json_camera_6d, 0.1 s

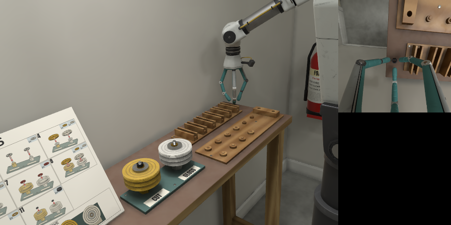R 286 -58 1300, 10 91 39, -93 24 -30, 30, tips 0 -22 200, 19 11 199, -18 11 199. Base. Camera 515, -10 -91 -39
{"arm": {"position": [0.286, -0.058, 1.300], "rotation": [0.365, 0.334, -0.869, -0.925, 0.235, -0.298], "gripper": 0.030, "thumb": [0.000, -0.022, 0.200], "index": [0.019, 0.011, 0.199], "middle": [-0.018, 0.011, 0.199]}, "base": [0.000, 0.000, 0.000]}

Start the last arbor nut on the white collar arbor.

{"arm": {"position": [0.286, -0.058, 1.301], "rotation": [0.364, 0.332, -0.870, -0.925, 0.234, -0.298], "gripper": 0.030, "thumb": [0.000, -0.021, 0.199], "index": [0.019, 0.011, 0.199], "middle": [-0.019, 0.011, 0.199]}, "base": [0.000, 0.000, 0.000]}
